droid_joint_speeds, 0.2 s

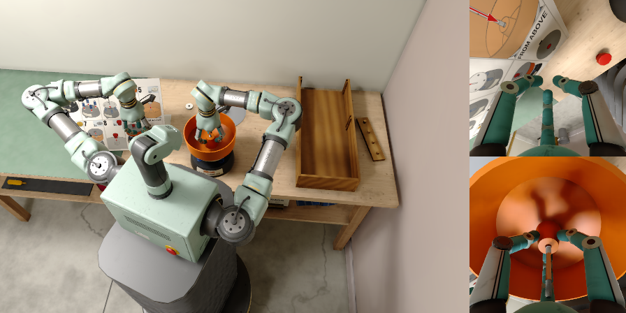R joints 103 5 -93 104 -110 103 33, 391 63 148, 0 0 -100, -83 -55 -1, 33, tips 0 -24 147, 22 13 147, -22 12 147. L joints 112 76 -100 137 -117 115 -63, 314 341 141, 0 1 -100, 8 -100 -1, 20, tips 0 18 147, 15 -9 147, -15 -9 146. Torso joints 343. Base. Camera -301 -392 1238, 50 25 -83, 43 -90 -2

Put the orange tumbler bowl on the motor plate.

[0.08, 0.00, 0.05, -0.03, 0.07, 0.06, 0.00, 0.72, 0.000, -0.026, 0.000, 0.020, 0.014, 0.002, -0.024, 0.014, 0.001, 0.00, 0.00, 0.00, 0.00, 0.00, 0.00, 0.00, 0.86, 0.000, 0.000, 0.000, 0.000, 0.000, 0.000, 0.000, 0.000, 0.000, 0.000, 0.000, 0.000, 0.00]
